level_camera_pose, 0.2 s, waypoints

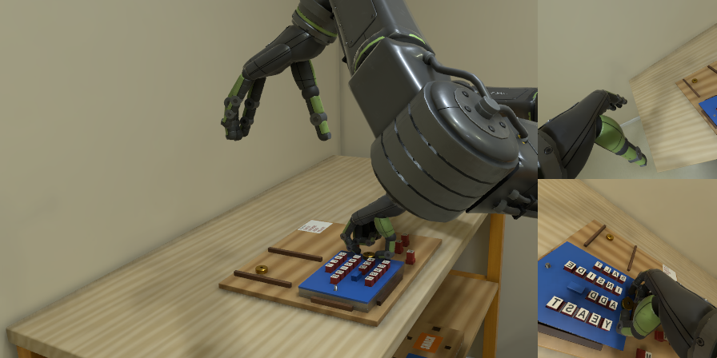R 175 477 1061, -5 100 -8, -81 0 59, 18, tips 16 24 106, 18 70 107, 6 43 72, -10 40 62, -21 39 57. L 9 146 744, 0 100 0, 91 0 -41, 96, tips 15 12 123, 21 -106 124, 4 -106 125, -13 -107 122, -28 -104 102. Base. Camera 515, -1 27 96, 100 5 0
R544619515495600492419500559018t500500500i500500500m500500500r500500500l500500500 L502537436500600500591500459096t500500500i500500500m500500500r500500500l500500500 B500500500

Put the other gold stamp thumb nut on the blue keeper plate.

R542616515495600492418500558017m500501502r500500501l500500502 L502536436
